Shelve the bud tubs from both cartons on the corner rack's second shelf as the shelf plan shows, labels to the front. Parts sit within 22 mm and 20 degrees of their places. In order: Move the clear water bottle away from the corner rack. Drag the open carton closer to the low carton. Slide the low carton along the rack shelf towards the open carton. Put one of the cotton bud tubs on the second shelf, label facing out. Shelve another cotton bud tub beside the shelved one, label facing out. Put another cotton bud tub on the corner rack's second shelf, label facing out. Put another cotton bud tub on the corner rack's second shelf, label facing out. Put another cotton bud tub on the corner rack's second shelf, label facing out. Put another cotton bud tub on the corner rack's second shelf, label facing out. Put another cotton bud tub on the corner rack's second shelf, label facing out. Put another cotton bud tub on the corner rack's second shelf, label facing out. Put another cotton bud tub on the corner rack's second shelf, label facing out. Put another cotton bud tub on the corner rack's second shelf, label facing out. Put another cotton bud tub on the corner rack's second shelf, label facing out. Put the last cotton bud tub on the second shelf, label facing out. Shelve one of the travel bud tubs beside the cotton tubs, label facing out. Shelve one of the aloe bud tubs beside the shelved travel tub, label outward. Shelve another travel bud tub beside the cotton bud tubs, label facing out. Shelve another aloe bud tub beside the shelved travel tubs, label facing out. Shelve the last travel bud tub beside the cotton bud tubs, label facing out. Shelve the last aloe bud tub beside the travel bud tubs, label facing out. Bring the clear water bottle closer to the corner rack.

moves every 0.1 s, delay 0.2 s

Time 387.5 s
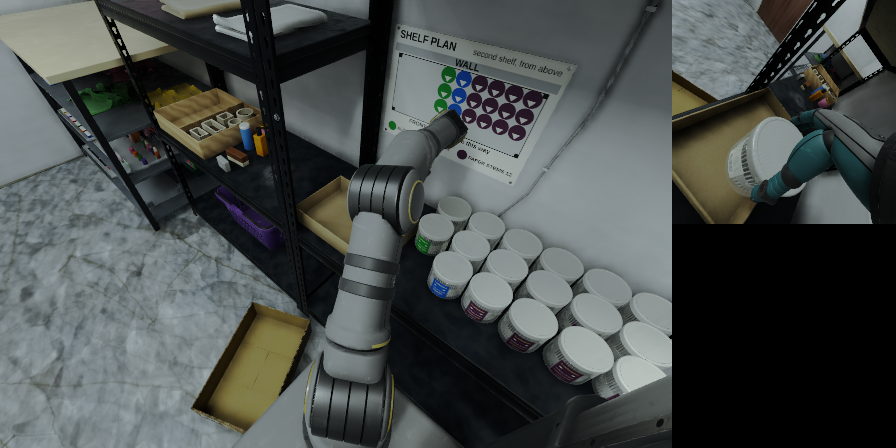C546 R538625403502600499413503549081t513491602i518592602m504589605e520566329 E452547

R532503441499458501500
R533506445499460502500
R528521457499468502500
R521538472499478502500
R513548486
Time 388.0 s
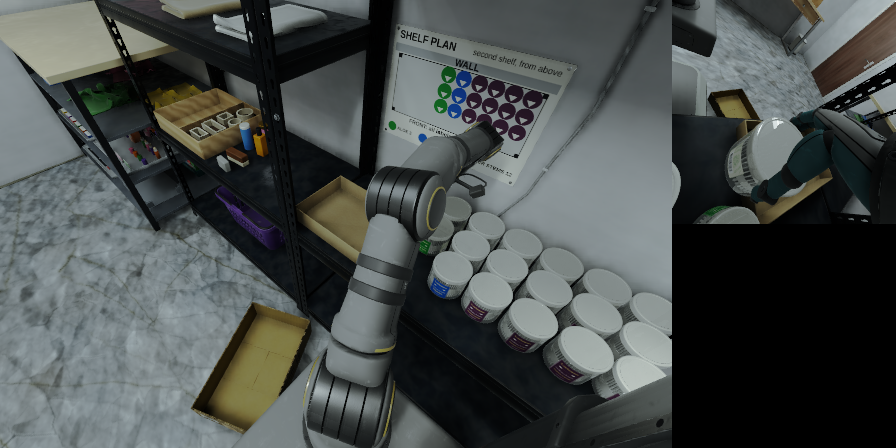C546 R550627381501600501400501496081t513491602i518592602m504589605e526565326 E452547

R508549495499495500500
R505545499
R504542501
R504534503
R505526503t498511503m501490502
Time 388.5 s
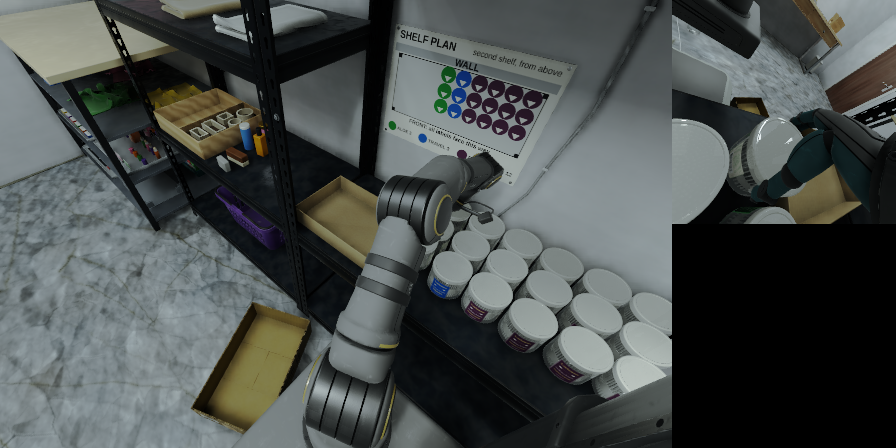C546 R555644376499600500402499481081t513491602i518592602m504589605e530571329 E452547

R504515503
hold
Ri500496502m500491501
R500500500
hold
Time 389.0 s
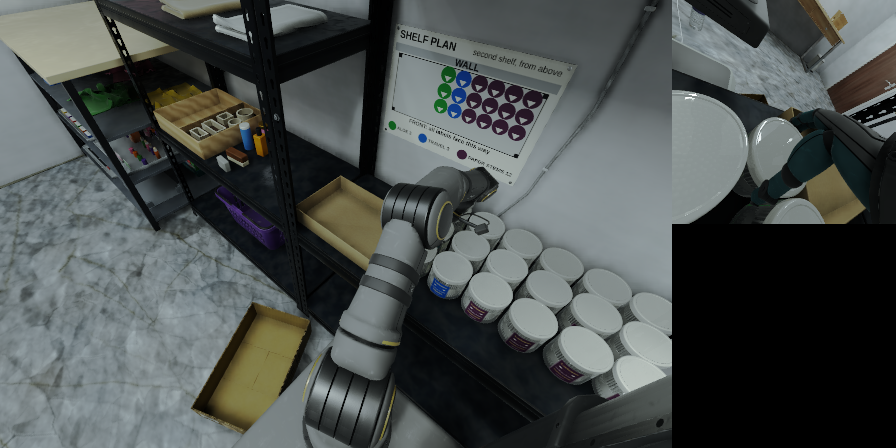C546 R556653377499600500402499481081t512489602i518591602m504589606e532577332 E452547

hold
Rt500506502i499497501m500495501
R500499500t501500500i500499500m500499500
Rt500499499i500501499m500501499
Rt500499499i500502499m500502499
Rt500498499i500502499m500502499
Rt500497498i500503498m500503498
Rt499494497i500506496m500508495
R499498500i500504497
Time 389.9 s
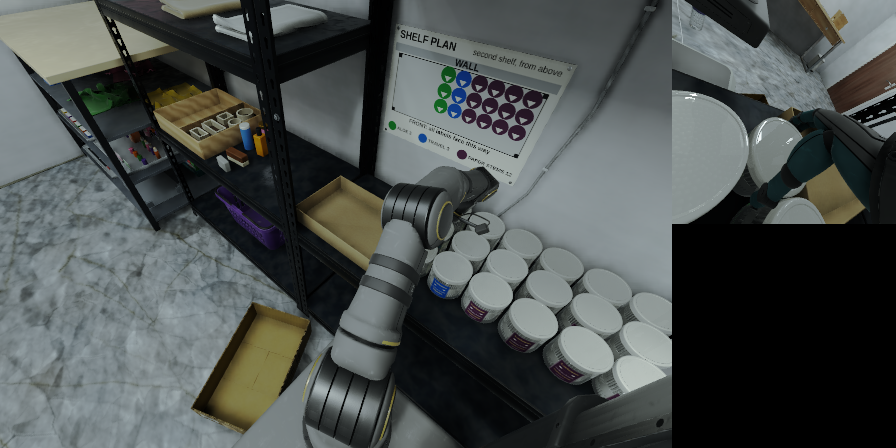C546 R557653377500600500402500481081t512485601i518595601m503592605e533577332 E452547

R499489500i500502499
R498479500t501498499m500502498
R492471497t501497498i500502499m500502498
R485468494m500502498
R480470492t500497498i500503498m500503498
